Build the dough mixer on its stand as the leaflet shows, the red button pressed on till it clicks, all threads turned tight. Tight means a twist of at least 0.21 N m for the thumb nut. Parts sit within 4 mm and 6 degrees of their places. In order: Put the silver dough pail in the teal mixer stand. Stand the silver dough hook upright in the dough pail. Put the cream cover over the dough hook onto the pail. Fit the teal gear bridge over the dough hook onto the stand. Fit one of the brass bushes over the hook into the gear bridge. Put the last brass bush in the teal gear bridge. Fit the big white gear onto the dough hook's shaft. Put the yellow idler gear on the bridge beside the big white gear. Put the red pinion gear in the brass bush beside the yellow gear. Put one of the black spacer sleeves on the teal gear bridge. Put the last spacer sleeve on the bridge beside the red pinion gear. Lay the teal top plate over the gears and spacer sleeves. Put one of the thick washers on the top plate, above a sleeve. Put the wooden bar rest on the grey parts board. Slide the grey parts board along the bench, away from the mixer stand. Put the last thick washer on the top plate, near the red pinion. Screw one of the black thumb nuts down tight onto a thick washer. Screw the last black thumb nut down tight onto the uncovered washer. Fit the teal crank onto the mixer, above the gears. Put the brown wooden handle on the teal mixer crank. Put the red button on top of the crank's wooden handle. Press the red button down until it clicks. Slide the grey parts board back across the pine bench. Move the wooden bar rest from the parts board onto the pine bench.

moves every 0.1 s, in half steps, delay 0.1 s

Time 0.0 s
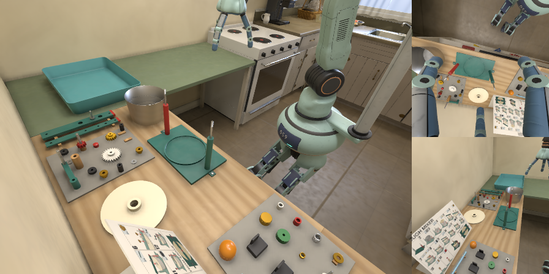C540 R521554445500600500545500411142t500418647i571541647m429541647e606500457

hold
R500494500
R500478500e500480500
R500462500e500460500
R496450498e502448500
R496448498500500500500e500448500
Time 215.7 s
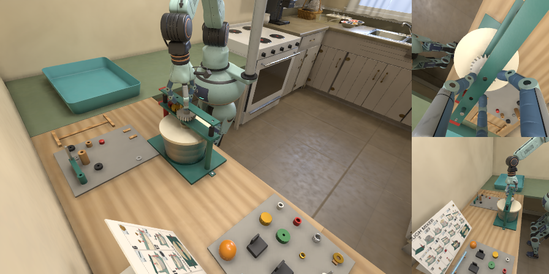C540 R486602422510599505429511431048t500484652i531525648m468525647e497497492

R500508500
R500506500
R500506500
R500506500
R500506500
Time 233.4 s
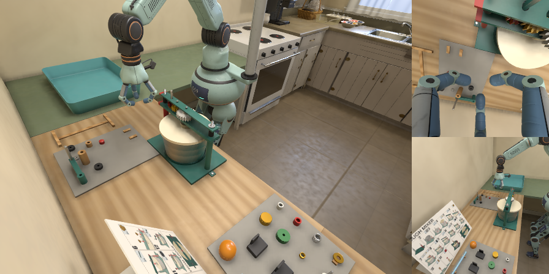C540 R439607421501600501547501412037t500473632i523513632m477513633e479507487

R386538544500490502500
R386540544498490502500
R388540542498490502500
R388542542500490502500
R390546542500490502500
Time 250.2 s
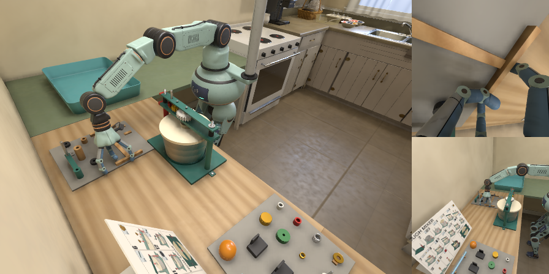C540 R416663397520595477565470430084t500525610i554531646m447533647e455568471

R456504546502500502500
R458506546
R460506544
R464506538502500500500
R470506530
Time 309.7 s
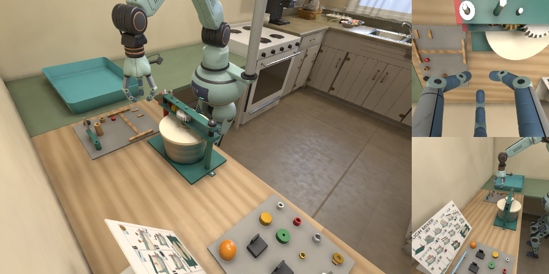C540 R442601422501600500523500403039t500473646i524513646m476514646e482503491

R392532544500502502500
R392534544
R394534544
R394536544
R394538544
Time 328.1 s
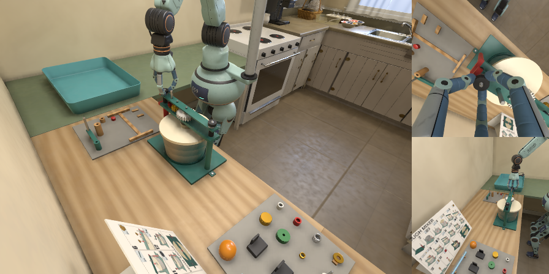C540 R462605445500600500576500435022t500482646i520506646m486513646e493489507

Ri460489473m527474475
hold
R500500500500502500500
hold
Rt500517491i476490486m518483487
R500498500t500503499i495499499m503497499
Rt500498500i501501500m499501500
R500496500t500496500i502502500m497502500
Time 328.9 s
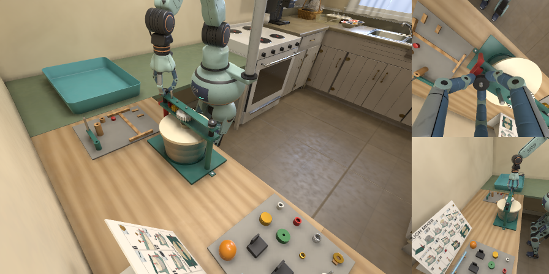C540 R462605445500600500578500437023t500481646i520507646m485512646e493489506

R500490500t500492500i505504500m493503500
R500476500t500491500i505506500m491502500
R498464500500506500500t500494500i504506499m493501500
R490458496500520500500i501504500
R480460490500538500500i499501500m499499500
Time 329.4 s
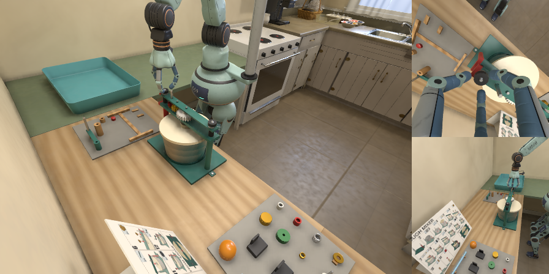C540 R462600445500600500576500435041t500472646i526513647m477515646e494488509

R468474486500558500500
R458492482500574500500i499500500
R450506478500580500500
R446514474500578500500
R442520472500578500500
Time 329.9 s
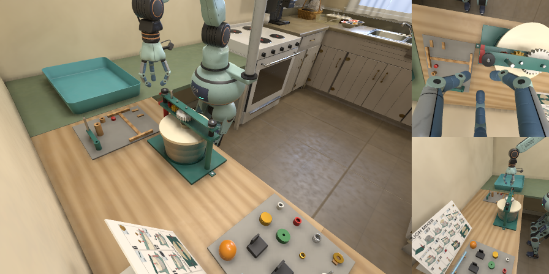C540 R453595441500600500530500404041t500471646i525514647m476514646e490490506

R438524472500580500500
R436528472500580500500
R434532472500578502500
R432534472500578502500
R434534470498578502500
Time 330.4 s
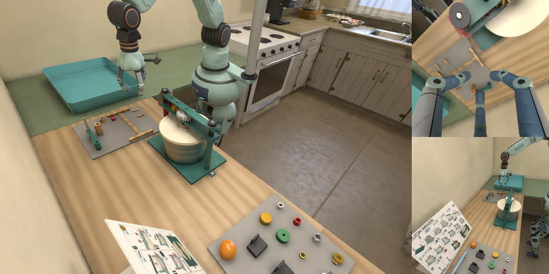C540 R434602432500600501450501413041t500471646i525514647m476514646e477503494

R432538470498580502500
R434538470498578502500
R434540472500578500500
R434540472500580500500
R436542472498578502500
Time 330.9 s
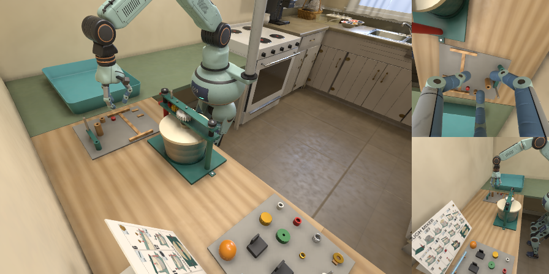C540 R417612425501600501407501464041t500471646i525514647m476514646e467516486

R440542472498578502500
R444544474500580502500
R446548476500580502500
R452550478498578502500
R460554482498572502500
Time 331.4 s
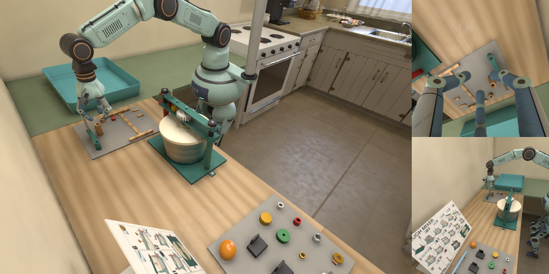C540 R401624418501600501408500538041t500471646i525514647m476514646e457538479

R470564488500558502500
R480566492500540502500
R490554494
R496534498498504500500
R500516500
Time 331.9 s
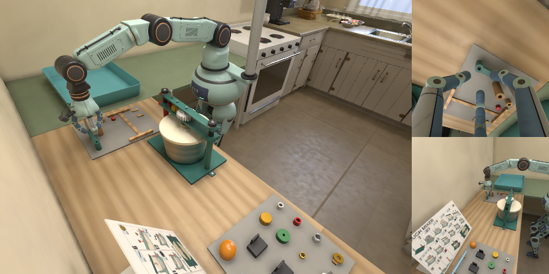C540 R394639414500600501434499575041t500471646i525514647m476514646e452558476

hold
hold
R500500500
hold
hold
R502512498
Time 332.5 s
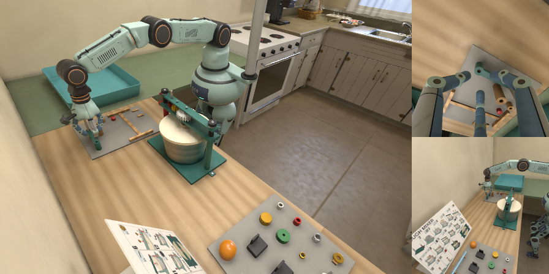C540 R393642414500600500434500576041t500471646i525514647m476514646e451559476

R504526496
R502540496502498500500
R500548498
R500542498
R500528500
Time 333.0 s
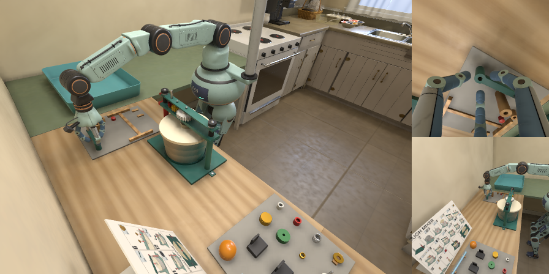C540 R394651414500600501434500575041t500471646i525514647m476514646e451566475

R500518500
R500510500
R500506500
hold
R500500500
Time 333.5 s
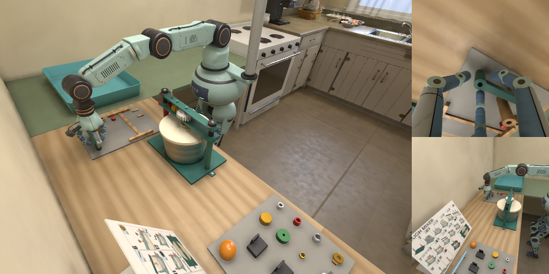C540 R394654414500600501434500575041t500471646i525514647m476514646e451570475

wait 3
Rt500504500i496498500m503498500
hold
Rt500504500i496498500m504498500
Rt500504500i496497500m504498500
Rt500504500i496497500
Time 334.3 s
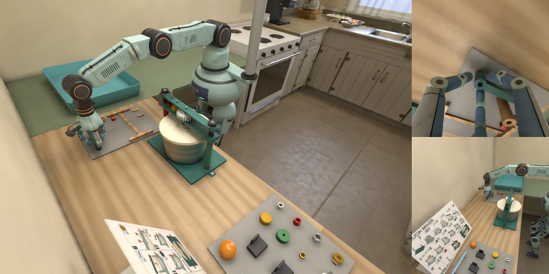C540 R394654414500600501434500575033t500475646i521512647m479512646e451570475

Rt500504500i496497500m504498500
Rt500504500i496498500m504498500
Rt500504500i495498500
Rt500504500i495498500m504498500
Rt500504500i498499500m504498500
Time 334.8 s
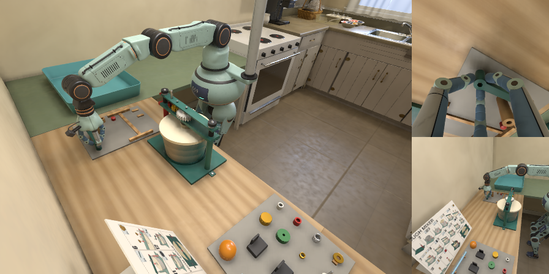C540 R394654414500600501434500575021t500481646i516509647m483510646e451570475

Rt500503499i494497497m505497498
Rt500512494i483490490m515491491
Rt500516492i478487486m520488487
Rt500515492i479488487
R500494500m519490488
R500488500
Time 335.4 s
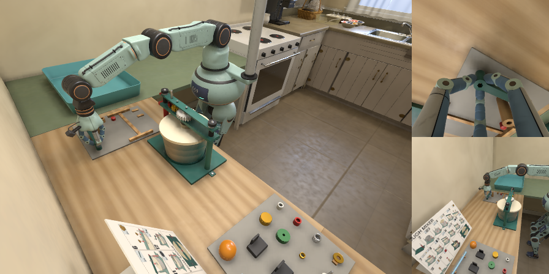C540 R394654414500600501434500575016t500484646i514507646m485508646e451570475

R500474500
R500456500t500513493
R502436500500496502500t500515492i478488485m522488486
R508422504500488500500t500517490i475486482m524487483
R518416506500470500500t500519490i473485480m527486481
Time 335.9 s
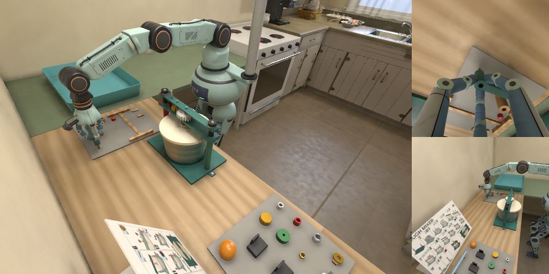C540 R394645414500600500433499574016t500485645i514508646m485508646e452562475

R530422508500448500500
R542428510502432500500t500518490
R550434514502426500500
R554438516500424500500
R558438518500426500500
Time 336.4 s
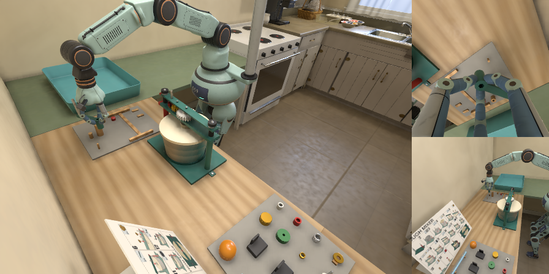C540 R403625416499600500405499532015t500486645i514508646m486508646e458536478

R562438518502426500500
R566438516502426500500
R568438518502426500500
R570438518502426500500
R570440520502426500500
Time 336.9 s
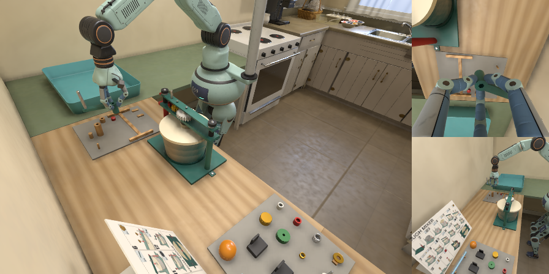C540 R421608421499600500407499463015t500486645i514508646m486508646e470514486

R570440518502424500500i472485479m527486481
R570442518500426500500
R570444518500426498500
R570446520502426498500
R568446520502426500500
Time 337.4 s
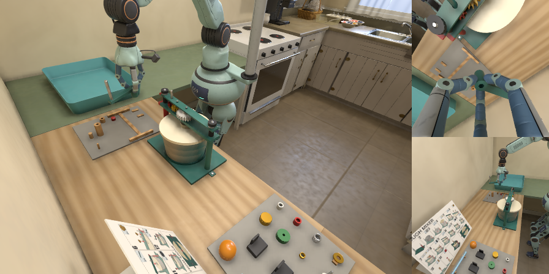C540 R442591427499600499461499408015t500486645i513508646m486509646e485496498

R568450518500426500500
R566454518500426500500
R560460516502426500500
R558464516502426500500
R552474514500426500500
